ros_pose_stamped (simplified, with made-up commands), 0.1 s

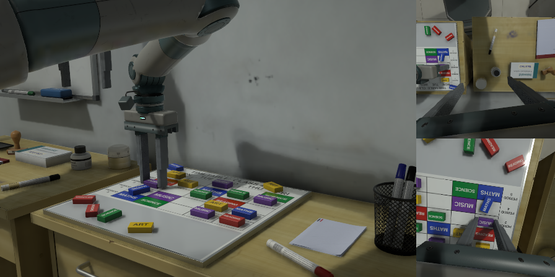R 664 -136 776, 0 0 -100, 15 99 0, 45. L 724 107 993, 0 0 -100, 0 100 0, 128. Base. Camera -201 -762 1107, 86 47 -22, 48 -88 -3
right_pose: {position: {x: 0.6643, y: -0.1358, z: 0.7761}, orientation: {x: -0.077, y: -0.997, z: -0.001, w: 0.000}}
right_gripper: {position: 0.0450}
left_pose: {position: {x: 0.7235, y: 0.1072, z: 0.9926}, orientation: {x: 0.000, y: -1.000, z: -0.001, w: 0.001}}
left_gripper: {position: 0.1280}
base: {forward: 0.0000, left: 0.0000, turn_left: 0.000}

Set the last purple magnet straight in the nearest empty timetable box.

right_pose: {position: {x: 0.6644, y: -0.1357, z: 0.7750}, orientation: {x: -0.077, y: -0.997, z: -0.002, w: -0.002}}
right_gripper: {position: 0.0589}
left_pose: {position: {x: 0.7234, y: 0.1074, z: 0.9927}, orientation: {x: 0.000, y: -1.000, z: -0.001, w: 0.002}}
base: {forward: 0.0001, left: 0.0000, turn_left: 0.000}
